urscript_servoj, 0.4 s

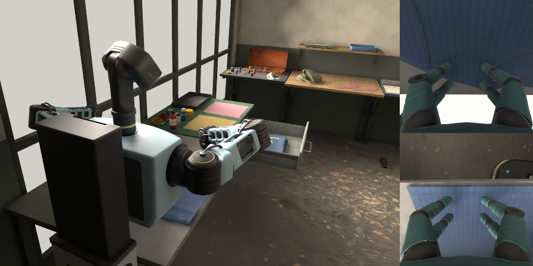R joints 95 16 -115 81 -81 68 57, 498 -46 776, -1 0 -100, -100 -9 1, 50, tips 18 -33 131, 19 33 131, -19 33 131, -19 -33 131. L joints 80 79 -96 76 92 -75 2, 444 544 775, 0 0 -100, -100 -9 0, 51, tips 18 34 131, 19 -33 131, -19 -33 131, -19 33 131. Torso joints 605. Base. Camera -551 -536 1512, 82 41 -40, 46 -89 3
servoj([1.6634, 0.2777, -1.9998, 1.4175, -1.4070, 1.1889, 0.9993]) # right
rq_move(140) # right
set_thumb([0.018, -0.033, 0.131]) # right
set_index([0.019, 0.033, 0.131]) # right
set_middle([-0.019, 0.033, 0.131]) # right
set_ring([-0.019, -0.033, 0.131]) # right
servoj([1.3995, 1.3704, -1.6698, 1.3208, 1.6051, -1.3056, 0.0409]) # left
rq_move(139) # left
set_thumb([0.018, 0.034, 0.131]) # left
set_index([0.019, -0.033, 0.131]) # left
set_middle([-0.019, -0.033, 0.131]) # left
set_ring([-0.019, 0.033, 0.131]) # left
set_torso([0.605])
set_base([0.000, 0.000, 0.0000])

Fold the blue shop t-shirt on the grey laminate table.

servoj([1.6344, 0.2658, -2.0115, 1.3949, -1.4237, 1.1653, 0.9960]) # right
rq_move(139) # right
set_thumb([0.018, -0.034, 0.131]) # right
set_ring([-0.019, -0.034, 0.131]) # right
servoj([1.3673, 1.3508, -1.6783, 1.2945, 1.6124, -1.2645, 0.0330]) # left
rq_move(138) # left
set_index([0.019, -0.034, 0.131]) # left
set_base([0.000, 0.000, -0.0001])
